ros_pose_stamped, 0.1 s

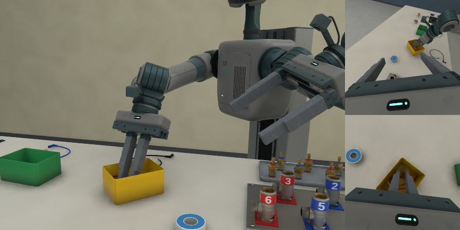R 659 337 28, 37 28 -89, 59 -81 -1, 18. L 460 508 197, 76 -31 -57, -24 -95 21, 128. Camera 832 947 318, -42 -89 -20, -91 42 1
right_pose: {position: {x: 0.6594, y: 0.3366, z: 0.0282}, orientation: {x: -0.924, y: -0.298, z: -0.226, w: 0.078}}
right_gripper: {position: 0.0181}
left_pose: {position: {x: 0.4605, y: 0.5081, z: 0.1969}, orientation: {x: 0.883, y: -0.059, z: 0.442, w: 0.148}}
left_gripper: {position: 0.1280}

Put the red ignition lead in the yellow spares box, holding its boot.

right_pose: {position: {x: 0.6594, y: 0.3365, z: 0.0279}, orientation: {x: -0.924, y: -0.298, z: -0.227, w: 0.078}}
left_pose: {position: {x: 0.4604, y: 0.5082, z: 0.1969}, orientation: {x: 0.883, y: -0.060, z: 0.442, w: 0.147}}
